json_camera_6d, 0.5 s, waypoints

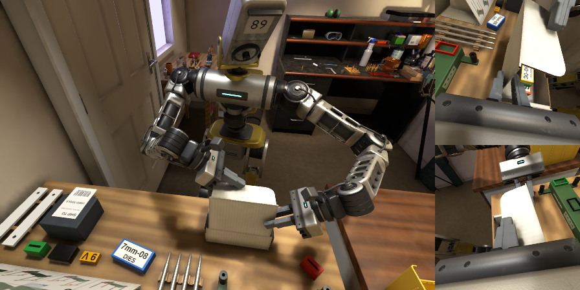R 61 104 572, 81 52 28, -12 60 -79, 0. L 138 202 563, -83 38 42, 12 -60 79, 16. Base. Camera 641, 2 -79 -61
{"right": {"position": [0.061, 0.104, 0.572], "rotation": [0.581, -0.603, -0.546, -0.117, 0.602, -0.790], "gripper": 0.000}, "left": {"position": [0.138, 0.202, 0.563], "rotation": [-0.551, -0.701, -0.453, 0.123, -0.605, 0.787], "gripper": 0.016}, "base": [0.000, 0.000, 0.000]}

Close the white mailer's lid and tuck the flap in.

{"right": {"position": [0.060, 0.107, 0.573], "rotation": [0.586, -0.598, -0.546, -0.117, 0.605, -0.788], "gripper": 0.000}, "left": {"position": [0.148, 0.194, 0.566], "rotation": [-0.551, -0.700, -0.454, 0.122, -0.605, 0.786], "gripper": 0.052}, "base": [0.000, 0.000, 0.000]}
